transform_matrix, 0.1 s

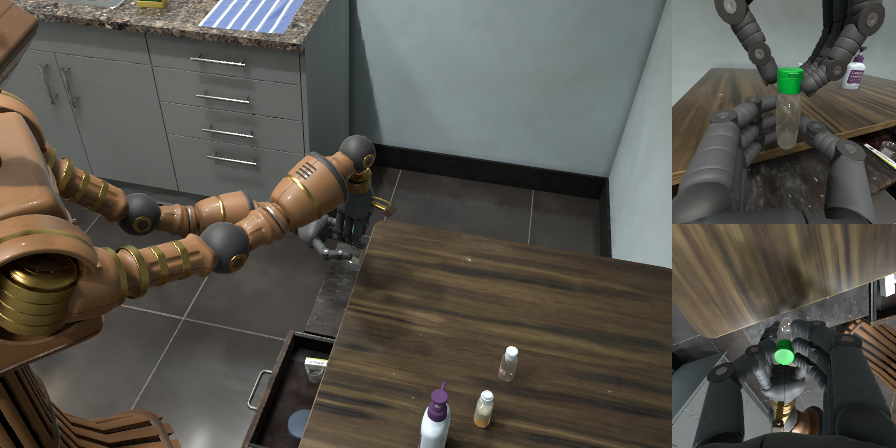R 729 -91 865, 2 1 -100, -87 -48 -2, 18, tips 0 -19 145, 23 17 146, 0 17 146, -23 15 147. L 724 -76 808, 40 -91 0, -91 -40 0, 19, tips 0 23 144, 23 -14 146, 0 -14 146, -23 -12 146. Camera 130 -1068 1931, 36 65 -67, 87 -50 -1
right matrix: 0.484 -0.875 0.016 0.729 -0.875 -0.484 0.006 -0.091 0.002 -0.017 -1.000 0.865; gripper: 0.018; thumb: 0.000 -0.019 0.145; index: 0.023 0.017 0.146; middle: 0.000 0.017 0.146; ring: -0.023 0.015 0.147
left matrix: -0.001 -0.915 0.404 0.724 -0.002 -0.404 -0.915 -0.076 1.000 -0.002 -0.002 0.808; gripper: 0.019; thumb: 0.000 0.023 0.144; index: 0.023 -0.014 0.146; middle: 0.000 -0.014 0.146; ring: -0.023 -0.012 0.146

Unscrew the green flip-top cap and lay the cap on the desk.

right gripper: 0.011; thumb: 0.000 -0.015 0.145; index: 0.023 0.013 0.146; middle: 0.000 0.013 0.146; ring: -0.023 0.010 0.147
left matrix: -0.001 -0.915 0.404 0.724 -0.002 -0.404 -0.915 -0.077 1.000 -0.002 -0.002 0.808; gripper: 0.005; thumb: 0.000 -0.005 0.131; index: 0.023 0.002 0.139; middle: 0.000 0.004 0.138; ring: -0.023 0.005 0.139
